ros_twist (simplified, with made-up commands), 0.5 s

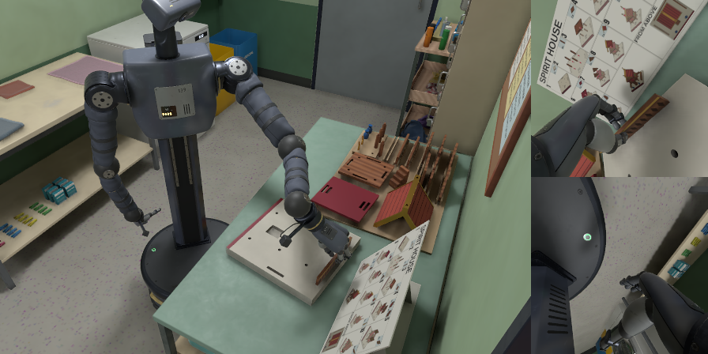R -157 -173 421, -63 68 -39, -27 -65 -71, 96, tips 15 -12 123, 21 106 124, 4 106 125, -13 107 122, -28 104 102. L 683 365 888, -18 30 -94, -80 -60 -4, 9, tips 13 -34 124, 23 -58 126, 5 -59 125, -10 -43 56, -22 -42 51. Base. Camera 1388 -75 1821, -75 23 -62, 29 96 1

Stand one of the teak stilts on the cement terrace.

right_twist: {linear: {x: 0.000, y: 0.000, z: 0.000}, angular: {x: 0.00, y: 0.00, z: 0.00}}
right_gripper: {position: 0.096}
right_thumb: {thumb_x: 0.000, thumb_y: 0.000, thumb_z: 0.000}
right_index: {index_x: 0.000, index_y: 0.000, index_z: 0.000}
right_middle: {middle_x: 0.000, middle_y: 0.000, middle_z: 0.000}
right_ring: {ring_x: 0.000, ring_y: 0.000, ring_z: 0.000}
right_little: {little_x: 0.000, little_y: 0.000, little_z: 0.000}
left_twist: {linear: {x: -0.126, y: 0.112, z: 0.056}, angular: {x: -0.04, y: -0.09, z: 0.32}}
left_gripper: {position: 0.032}
left_thumb: {thumb_x: 0.003, thumb_y: 0.019, thumb_z: 0.000}
left_index: {index_x: 0.000, index_y: -0.020, index_z: 0.000}
left_middle: {middle_x: -0.001, middle_y: -0.018, middle_z: 0.000}
left_ring: {ring_x: 0.000, ring_y: 0.004, ring_z: 0.016}
left_little: {little_x: -0.001, little_y: 0.002, little_z: 0.009}
cmd_vel: {linear: {x: 0.000, y: 0.000}, angular: {z: 0.000}}
